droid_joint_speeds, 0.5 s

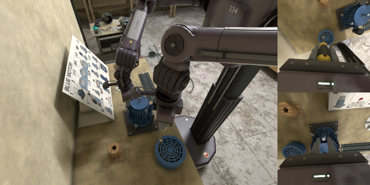R joints 94 1 -123 67 -60 16 -19, 537 -5 208, 0 0 -100, -2 -100 0, 22. L joints 131 49 -131 113 -72 21 124, 448 247 386, -1 -1 -100, -42 -91 1, 32. Torso joints 911. Base. Camera 577 473 821, -14 -65 -75, -97 25 -3

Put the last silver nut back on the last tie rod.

[0.07, 0.61, 0.13, 0.61, -0.10, -0.28, 0.64, 0.80, 0.01, 0.00, 0.00, 0.00, -0.01, 0.01, 0.00, 1.00, -0.003, 0.000, 0.000, 0.000]
